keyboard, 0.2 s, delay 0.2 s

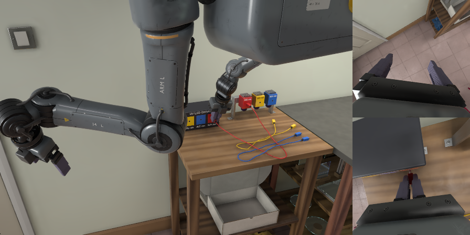R 170 597 1168, -16 92 36, 96 7 26, 12. L -368 460 641, 2 91 42, 91 16 -38, 94. Base. Camera 663, -1 45 89, 100 2 0

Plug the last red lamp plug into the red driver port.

R> a1 r2 w3 x12
